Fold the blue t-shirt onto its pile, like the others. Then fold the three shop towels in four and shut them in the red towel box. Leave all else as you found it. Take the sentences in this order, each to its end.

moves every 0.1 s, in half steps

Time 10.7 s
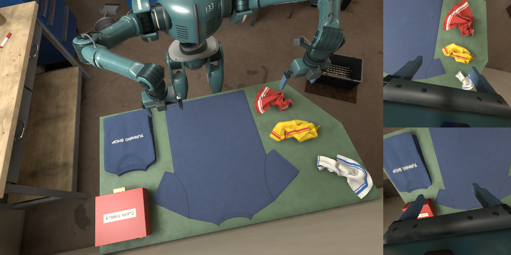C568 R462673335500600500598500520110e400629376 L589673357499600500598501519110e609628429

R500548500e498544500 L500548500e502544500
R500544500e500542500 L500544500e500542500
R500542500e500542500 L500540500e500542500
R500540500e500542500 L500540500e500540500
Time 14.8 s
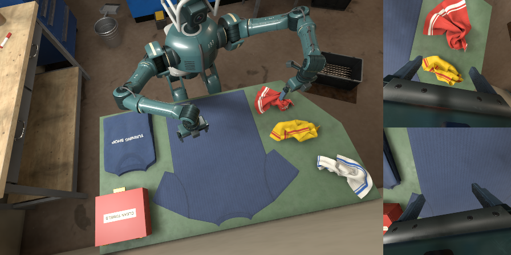C568 R486717326500600500592500540110e417674354 L606718375499600499592501539110e610674449

B502498511
B502498512
B502498514
B503498515
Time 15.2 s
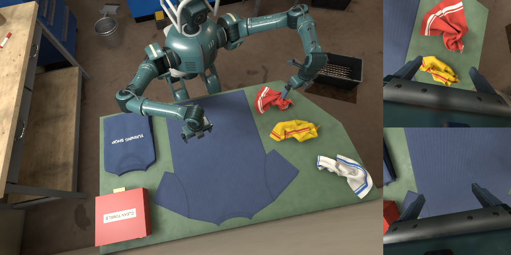C568 R490718325500600500590500543110e420674350 L608718378499600499590501543110e610674453

B503498515
B503498516
B503497517
B503497517
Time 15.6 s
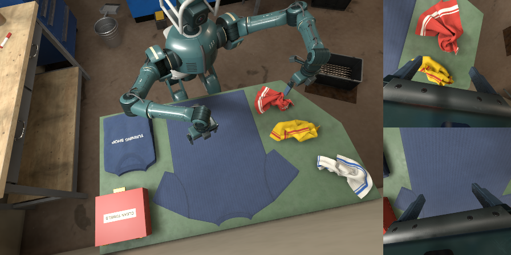C568 R496717324500600500588500548110e425674345 L612718383499600499588501547110e610674457

B503497517
B503497517
B503497517
B503498517
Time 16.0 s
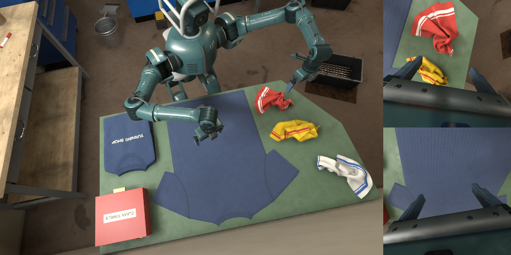C568 R503718323500600500585500552110e431674341 L615718388499600499586501552110e609674462

B503498517
B503497517
B503497516
B503497515
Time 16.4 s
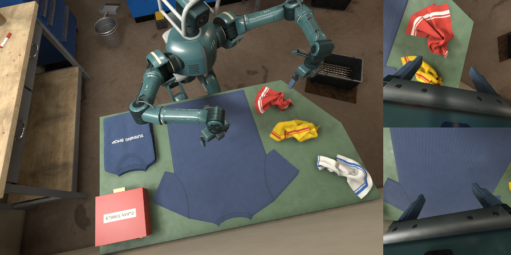C568 R509718323500600500583500556110e436674336 L618718393499600499583501556110e608674467

B502498515
B502498514
B502498513
B502498512
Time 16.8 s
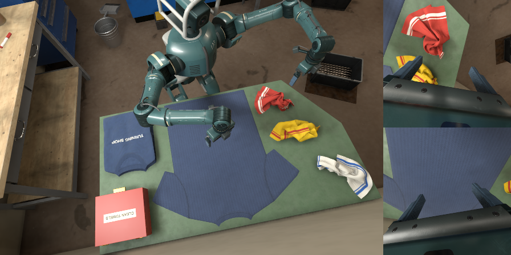C568 R514717323500600500580500560110e441674333 L620718398499600499580501560110e607674471

B502498511
B502498509
B502499508
B501499507
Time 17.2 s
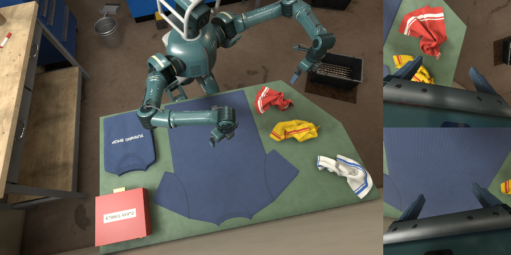C568 R518718322500600500578500562110e445675331 L621718400499600499579501562110e606674474

B501499505
B501499503
B500500502
hold
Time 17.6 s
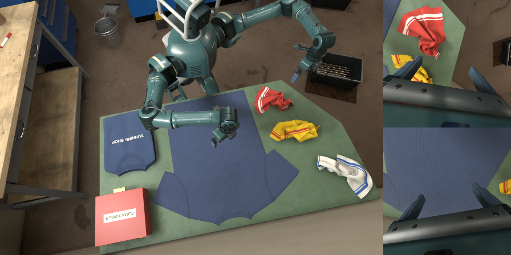C568 R520718322500600500577500563110e446675330 L622718402499600499578501563110e606674475

hold
hold
hold
hold
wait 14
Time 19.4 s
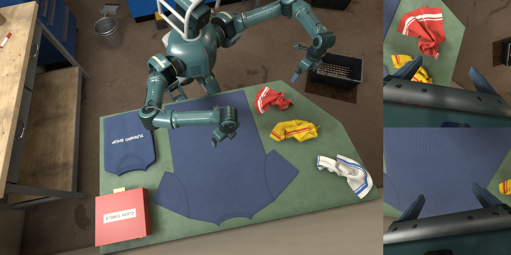C568 R520718323500600500577500563110e446675330 L622718402500600499578501563110e606674475

B501502501
B504509502
B507517503
B510524505
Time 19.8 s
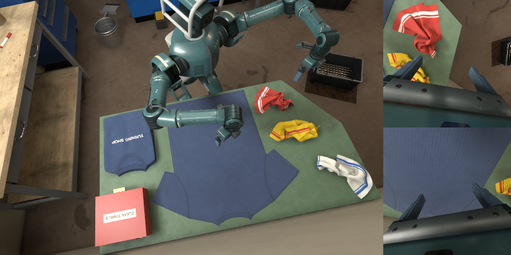C568 R526718324500600500577500564110e450675331 L627718405500600499577501563110e610674477

B512529506
B512530506
B512528506
B510523505
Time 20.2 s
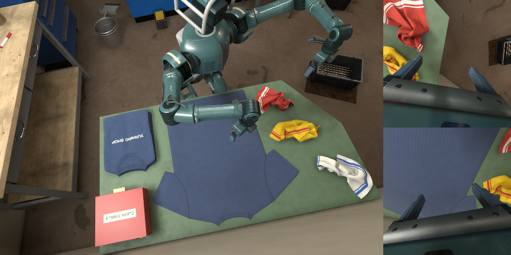C568 R542717329500600500576500565110e466675334 L641718411499600499576501565110e622674483

B507517503
B503509502
hold
hold
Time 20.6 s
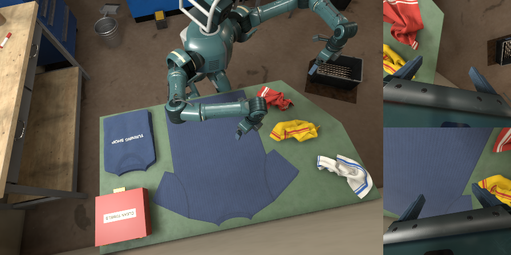C568 R546717331500600500575500566110e472674336 L645718413499600499576501565110e627674486

hold
hold
hold
hold
R506500494498500498500 L478500496500502500500
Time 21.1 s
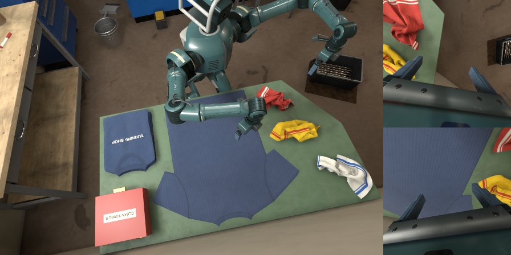C568 R545718330500600500575500566110e471675336 L644718413500600499576501565110e627674486

R514502488496500496494 L452502491500506500494
R524504481492498492500 L424504488500508500500
R531506475490498490494 L402506484500510500493
R535510471488498490500 L396510482500512500500e494484486
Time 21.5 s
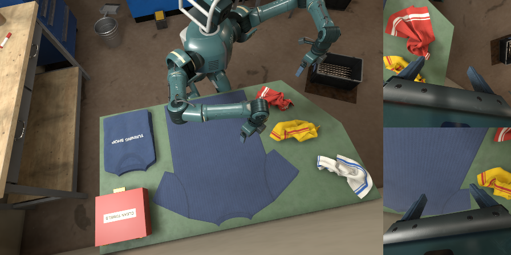C568 R551718326506600494575500566100e474675336 L626719410500600499580501560100e626673485

R537514469488500490495 L398514484502514500495
R541516469488500490500 L402516486502514500500
R543518469488498488496 L406520486500512500496
R543520469488498488500 L412522488500512502500
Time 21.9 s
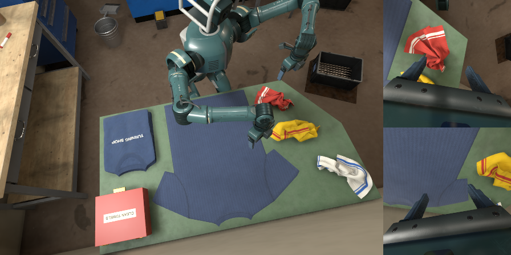C568 R560722319514598485574500567091e478677336 L605723407500600500586500552091e625670480

R543522469488498488496 L416524488500512502496e491486464
R545526469488498490500 L420524490500512500500e489484462
R547526467488498490496 L424526490500512500496e489488460
R549528467488500488500 L428528492500512502500
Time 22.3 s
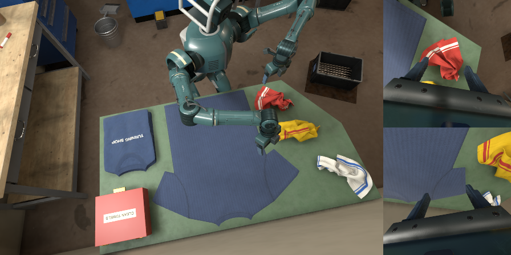C568 R571728312522595476573500568083e484680336 L587728404500600500590500543083e623667471

R549528467488500488495 L432530492500514502496
R549530465488498490500 L438530493500514500500
R551530465488498490492 L442530493500512500491
R553536467488500488500 L446534495500512500500
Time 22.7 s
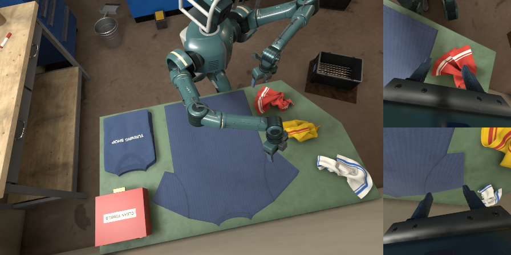C568 R582734304529590468573500569070e492685337 L573735403500600500594500534070e620666461

R555540465488500488492 L448540497500512500491
R559548463488500488500 L452548499500512502500e485506456
R561556463488500488491 L454554501500514502492
R563562463488500488500 L458558503498514500500
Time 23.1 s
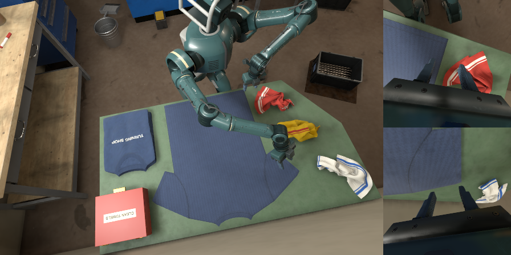C568 R594744297536585461573500569054e502693339 L563744403500600500597500526054e617668451

R561562463488500488496 L462558503498512500496
R549550469490500490500 L474546503500508502500
R536536479494500492500 L484532504500506500500
R518518490496500496500 L492516502500504500500
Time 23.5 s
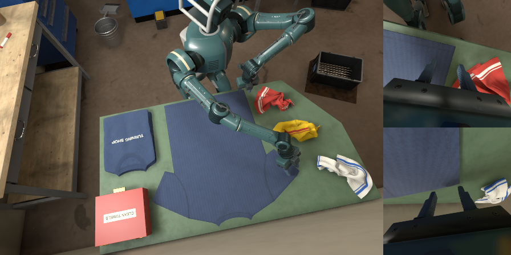C568 R605755290542579456573500569050e514703347 L557755404500600500598500518050e614672443

hold
L500500500
hold
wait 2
R500504500 L498504500
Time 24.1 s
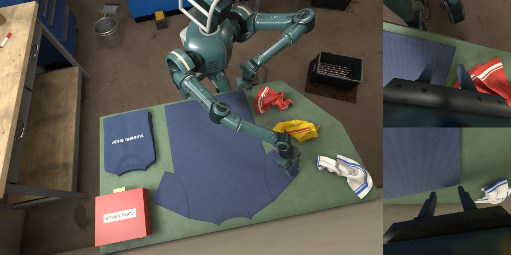C568 R606755290542579455573500569050e515704347 L557755404500600500598500518050e614673443

R500508502 L498510500
R498514504 L496516500
R496516504500502500497 L494518500500500500497
R496518504 L494520500
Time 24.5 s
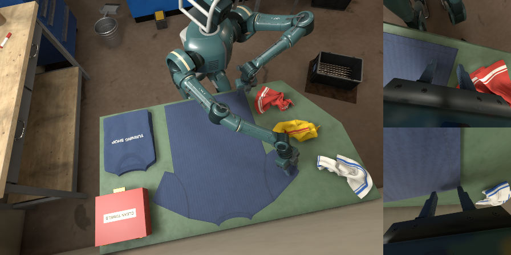C568 R605758290542579455573500568047e515705347 L555759404500600500598500518047e614674441

R498518506 L494520500
R498520506 L494522500
R498518506500502500500 L494522500
R498514504500502500497 L496516500e496504492
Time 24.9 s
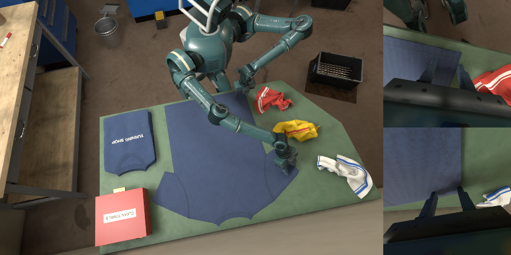C568 R605761291542578454574500567044e514706346 L554764404500600500598500518047e613677438

R498516504 L498510500500500500497e494498494
hold
hold
hold
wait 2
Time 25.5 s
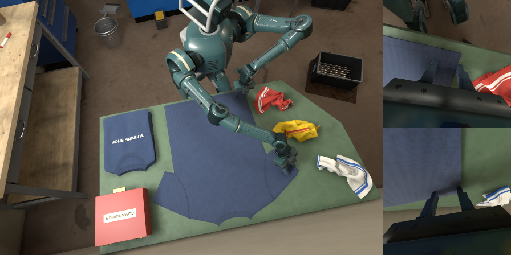C568 R605761291542578454574500567044e513706346 L554764404500600500598501518044e613676438

R498512502502500504494 L502506500500500498494
R498508502502500504490 L502504500500500498490
R498508502
hold
hold
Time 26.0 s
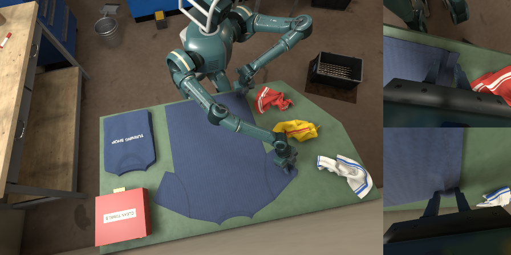C568 R605761292542578454574500567034e514706346 L554764404500600499598501518034e612676438

R498508500502500502493 L502504502502500500493
hold
hold
hold
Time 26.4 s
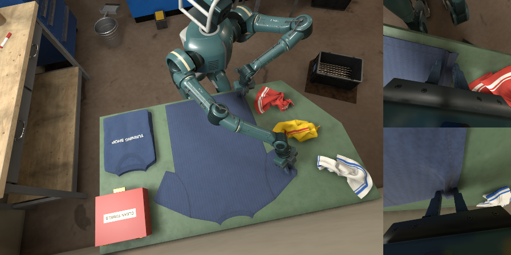C568 R604761292542579454574500567027e514706346 L554764404499600500598501518027e613677438

R500508502500500500496 L502504500500500498496
hold
hold
hold
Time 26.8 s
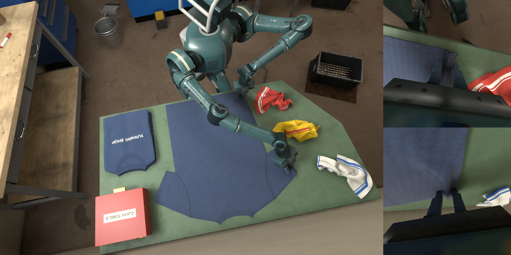C568 R604761292542578454574500567023e513706346 L553764404500600499598501518023e612676438

R500508500502500502494 L504504500502500498494
hold
hold
hold
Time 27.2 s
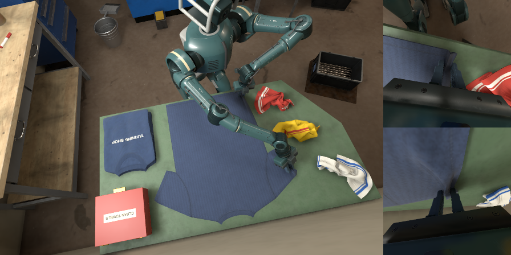C568 R604761292542578454574500567018e514706346 L554764404500600500598500518018e612676438

R500508500500500502494 L502504502500500500494
hold
hold
hold
R498508500502500500494 L502504500502500500494
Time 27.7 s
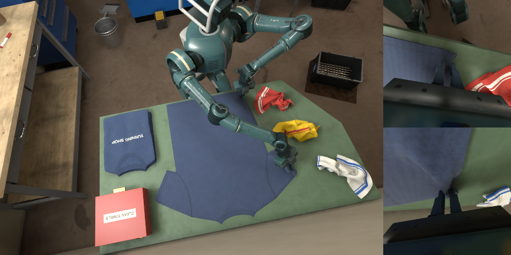C568 R604761292541578454574500567012e514706346 L554764404500600499598500518012e613676438

R498508500502500500494 L502504500502500500494
R500508500
R500508500500500502500
hold
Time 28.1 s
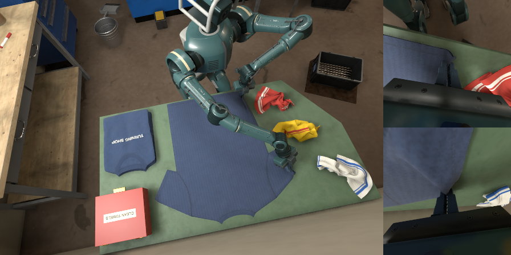C568 R604761292542578454574500567004e513706346 L554764404500600500598500518005e613677438

hold
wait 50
R492498498502502502500 L498502500
R482484496502504502500 L494496500
R470464493502508502500 L490488498504500500500
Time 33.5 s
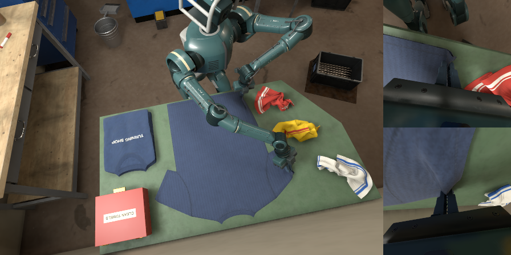C568 R603760291540579454575500566004e512704344 L553764404500600500598500518004e612676438

R462450493502512502500 L486482498
R458448491504514502500 L482482496504500500500
R456450491504514502500 L482482496504500500500
R454450491504512504500 L482482496504500500500
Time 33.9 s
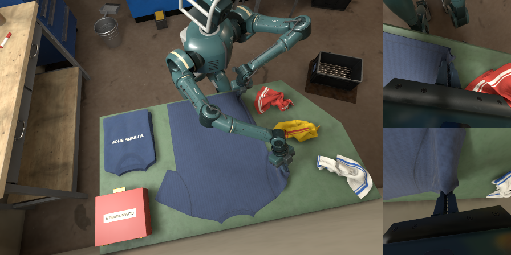C568 R593749290535581452581500558004e504696340 L550760403500600503598500518004e610675435

R452452489502514504500e468460489 L482482498504500502500
R452452489504516502500 L480482496506500502500
R450454489506518502500 L478482496508500502500
R448452489506518502500 L476480495508500502500
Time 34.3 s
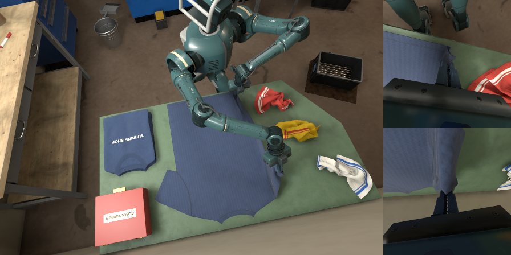C568 R581737287526583451588500547004e496688337 L544755402498600509598500518004e607674433

R446450489506518504500 L476480495506500502500
R444450489506518504500 L476480497506500500500
R444452487506520502500 L474482495508500500500
R442458487506520502500 L474482495508500502500
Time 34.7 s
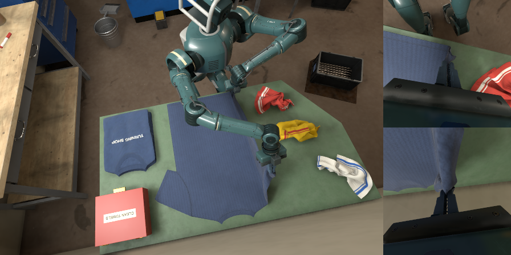C568 R570728285519585452594499535004e489682336 L540751401498599513598500518004e603673429

R442464487506518502500 L474484495508500502500
R444470489506518502500 L474488497508500502500
R444480489506518504500 L474492497508500502500
R444492487504520504500 L476496497506500502500
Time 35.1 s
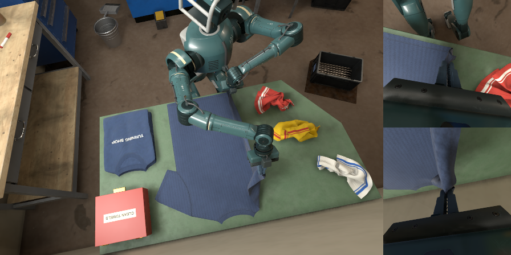C568 R557721283511588454598500522004e482679336 L534748400497598519598500518004e598674425

R444504487504518502500 L476502495506500502500
R444518489506518500500 L476506495506500502500
R444530487506518500500 L478510494506500500500e478504482
R446540487504518502500 L478514496506500500500
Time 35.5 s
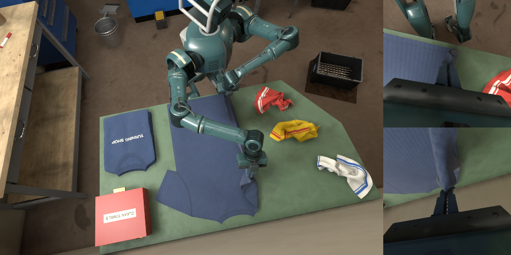C568 R545724280504590456600500508004e474680334 L529749399496597524598500518004e594675421

R446544489504516502500 L478516496506500502500
R446550489506516500500 L478518494506500502500
R446552489506518500500 L478520496506500502500
R446552489504518500500 L480518496
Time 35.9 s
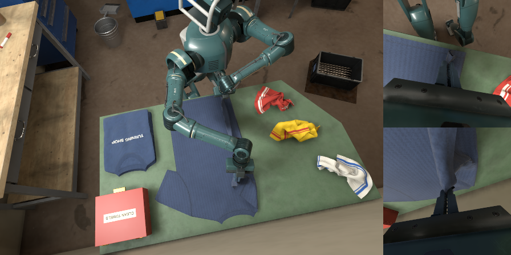C568 R531737277497592460600500493004e466684333 L523753398495596529598500518004e589679417

R450548489504516500500e472512499 L480516496504500500500
R450546489504516500500 L480516496504500500500
R450544491504514500500 L482516496504500502500
R452546491504514500500 L482514496
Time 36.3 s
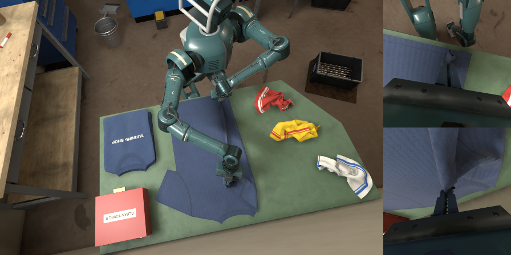C568 R521746275494593463599500483004e460688332 L519756397494595531598500518004e585682414

R452546491504514500500 L482514496502500500500
R452548491504514500500 L482516496502500500500
R456548493504512500500 L482516496
R466538493502510500500 L486512496502500500500
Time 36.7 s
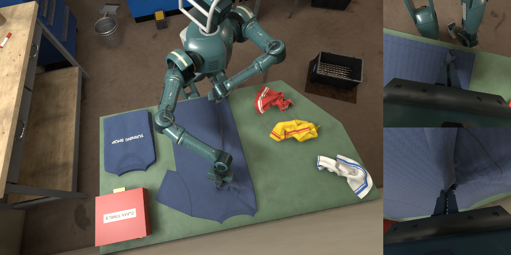C568 R511756274490594467596500473004e455692332 L515760397494594533598500518004e582685412

R476526495502508500500 L492508498
R488512498 L496504500
hold
hold
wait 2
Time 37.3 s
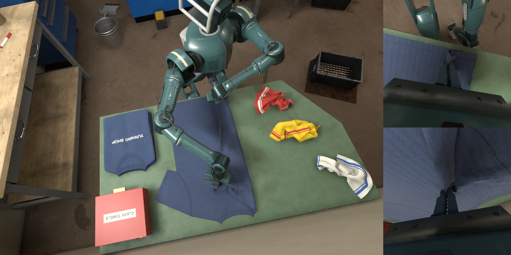C568 R508760273489594468595501470004e453693332 L514761396494594533598500518004e580686411

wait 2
R500502500 L500500500500500502496
hold
R500502500500500500508 L500502500500500500509
hold
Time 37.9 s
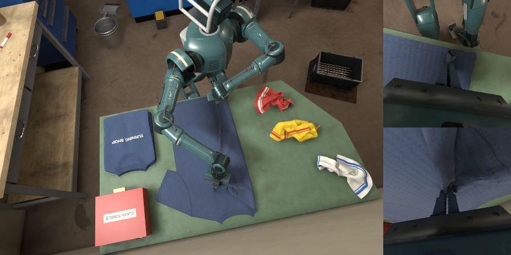C568 R508760273489594468595501470010e454694332 L514761396494594533598500518006e581686411

hold
hold
R498500500500500500509 L498500500500500500508
hold
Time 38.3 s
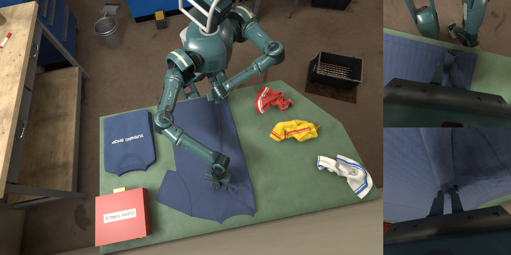C568 R508760273489594468595501470021e453694332 L514761396494594533598500518021e580686411

R500500498
hold
hold
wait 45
R498500500500500500508 L500500500500500500508
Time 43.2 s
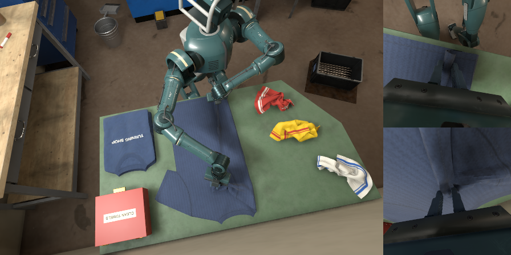C568 R508760273489594468595501470021e453694332 L514761396494594533598500518021e580686411

hold
L498500498
hold
hold
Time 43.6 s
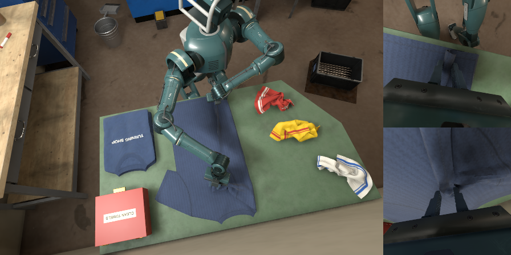C568 R508760273489594468595501470029e453694332 L514761396494594533598500518023e580686411

hold
hold
hold
R496500500500500500505 L496500500502500500505
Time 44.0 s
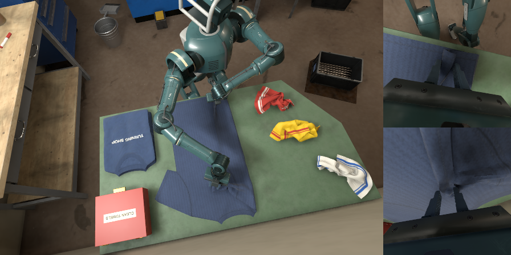C568 R508760273489594468595501470029e453694332 L514761396494594534598500518033e580686411

R490500498 L490498498
R480500498500500500507 L484498496502500500503
R472498499 L478498494504500500500
R468496499500498500504 L478496492504500502504
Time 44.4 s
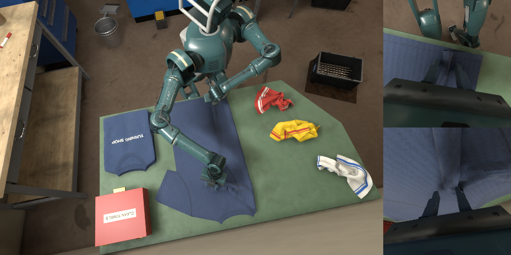C568 R503760273489594468595500470040e450694333 L510761395494593536598500518040e577687410

R470494499 L486494490e486496496
R472480505504494498500 L496480484496500500500
R470458513508490498500 L503456474490500498500
R470436519508488498504 L509434466488500496503
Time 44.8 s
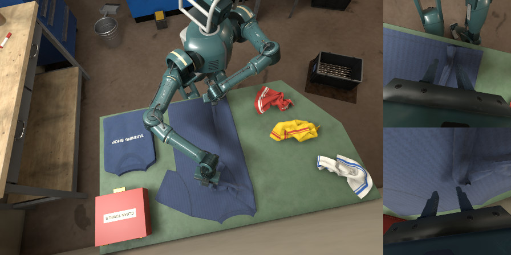C568 R496753274492595470597500475044e442693335 L509754391494595532598500518044e575684410

R474422523508486498500 L511418460488500496500
R477420527510488500500 L515416460490500498500
R481424528510488500500 L517424462490500498500e500458516
R485430532510488500500 L525430465488500498500
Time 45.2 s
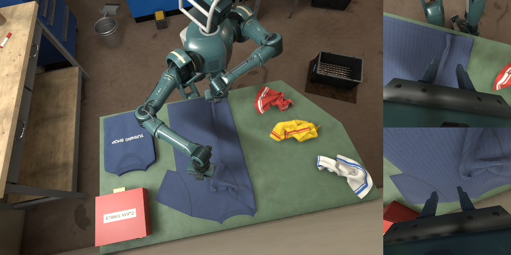C568 R492738279496597475599500484045e435690339 L512738383495597525598500518044e575675413

R485432534512490500500e484478512 L535434469488500498500
R485432536512490500500 L547438471490500498500
R487434538512490498500 L559440473490500498500
R487436542512490498500 L567440474490500498500
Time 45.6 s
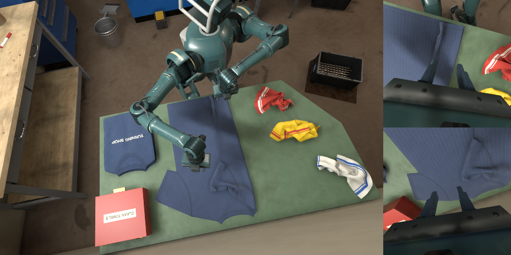C568 R489723288499599483600500493045e432686341 L522724376497599516598500518044e580669417

R489436544512488500500 L575442476490500496500
R491442542510490500500 L572450480490500496500e531474529
R493458532508494500500 L554464487492500498500
R494476518506496500500 L534480493
